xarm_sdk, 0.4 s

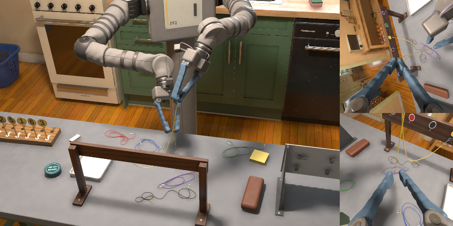R 709 -179 989, 76 -2 -65, 15 -97 21, 17. L 765 -163 1165, 44 -60 -67, -32 59 -74, 0. Camera 1907 -356 1965, -79 12 -60, 18 98 -5
right.set_servo_cartesian([709.0, -179.3, 988.7, 162.2, -46.6, 21.9])
right.set_gripper_position(113)
left.set_servo_cartesian([764.8, -163.3, 1164.5, -131.8, 3.8, -147.0])
left.set_gripper_position(0)

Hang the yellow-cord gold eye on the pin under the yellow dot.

right.set_servo_cartesian([713.1, -161.5, 979.8, 179.7, -46.2, 3.7])
right.set_gripper_position(308)
left.set_servo_cartesian([764.8, -163.3, 1164.6, -131.8, 3.7, -147.0])
